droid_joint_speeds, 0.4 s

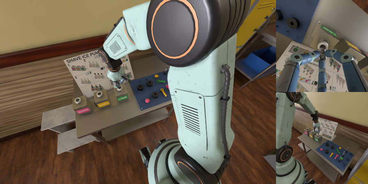R joints -19 18 106 -10 41 -64, 466 150 180, 14 -2 -99, 0 100 -2, 14, tips 0 -15 146, 14 7 146, -13 8 146. Torso joints 274. Base. Head -21 57. Camera 39 185 703, 51 -20 -84, -36 -93 0

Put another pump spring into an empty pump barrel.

[0.00, 0.01, 0.00, 0.01, -0.02, 0.00, 1.00, 0.000, 0.000, 0.000, 0.000, 0.000, 0.000, 0.000, 0.000, 0.000, 0.000, 0.000, 0.000, 0.000, 0.00, 0.00]
